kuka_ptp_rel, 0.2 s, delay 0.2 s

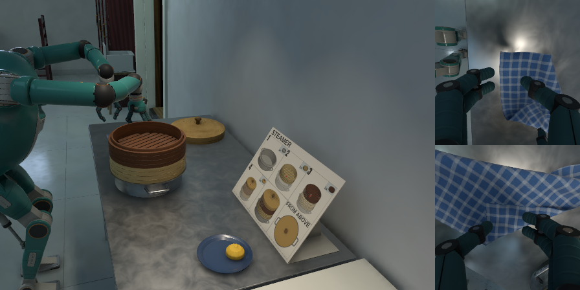R joints 103 40 -75 81 -96 85 -76, 562 -56 90, 6 -1 -100, 76 -64 5, 43, tips 0 -31 145, 12 30 147, -12 29 147. L joints 106 56 -82 113 -89 80 86, 440 97 102, 0 0 -100, 100 9 0, 37, tips 0 28 145, 12 -27 146, -12 -26 146. Torso joints 419. Base. Camera 304 -1670 764, 35 84 -42, 93 -36 6

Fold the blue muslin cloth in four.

R: PTP_REL {A1 0.07, A2 -0.10, A3 -0.01, A4 0.09, A5 0.03, A6 0.04, A7 0.19}
R: GRIP(42.5)
L: PTP_REL {A1 -0.09, A2 -0.11, A3 -0.05, A4 -0.17, A5 -0.10, A6 -0.07, A7 -0.06}
L: GRIP(42.1)
